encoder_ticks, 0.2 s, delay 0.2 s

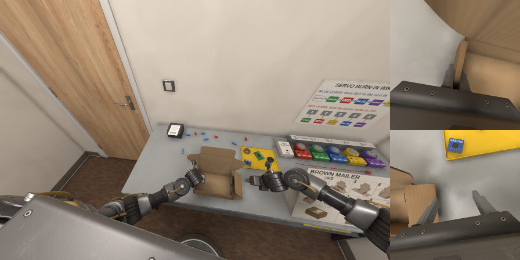R joints 46 39 -77 95 -46 -42 107, 521 -230 898, 38 12 -92, 21 -98 -4, 80. L joints 13 11 -50 84 11 -71 45, 486 106 828, 42 5 -91, 10 -100 0, 9. Torso joints 944. Base. Camera 128 20 1641, 68 18 -71, 26 -97 0
2568,2497,1170,3126,1528,1568,3267,80,2200,2168,1475,3009,2178,1241,2564,9,944,0,0,2048

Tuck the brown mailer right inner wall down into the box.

2477,2456,1190,3096,1673,1458,3366,80,2201,2167,1476,3004,2178,1243,2564,0,944,0,0,2048
